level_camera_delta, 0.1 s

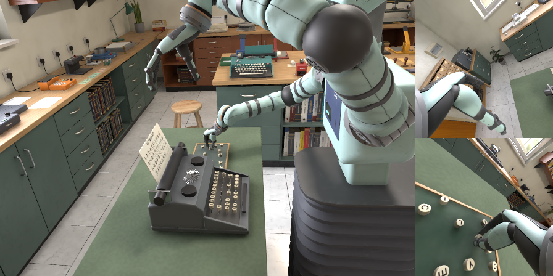R -33 722 1306, 0 100 0, -78 0 62, 3, tips 13 29 105, 13 51 106, 6 37 58. L -83 202 664, 0 100 0, 92 0 39, 81, tips 13 10 103, 18 -89 104, 3 -90 105. Base. Camera 746, -3 46 89, 100 7 0

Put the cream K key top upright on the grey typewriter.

R502478492499490498497t501508498i501492498m500500498 L500500500 B500500500
